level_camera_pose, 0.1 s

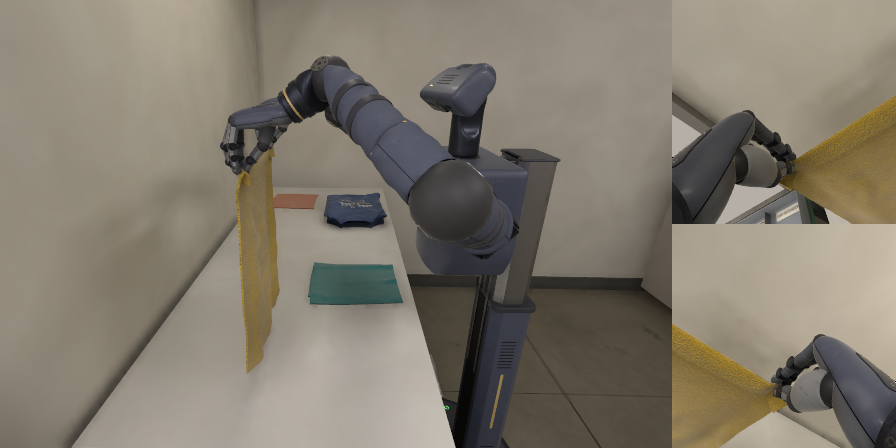R -167 159 916, -33 94 1, -94 -33 3, 0, tips 15 40 124, 23 52 126, 7 52 126, -13 47 122, -28 49 110. L -172 160 680, -33 94 1, 94 33 -4, 0, tips 14 -40 125, 21 -52 126, 6 -54 127, -13 -46 122, -28 -49 109. Base. Camera 1487, 0 38 93, 100 0 0
R458540479467594501406467503000t500500500i500500500m500500500r500500500l500500500 L457540420467594501594533496000t500500500i500500500m500500500r500500500l500500500 B500500500

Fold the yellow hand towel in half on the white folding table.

Rt507544472i495471485m498486492 Lt507454471i497527485m499516491r500499500
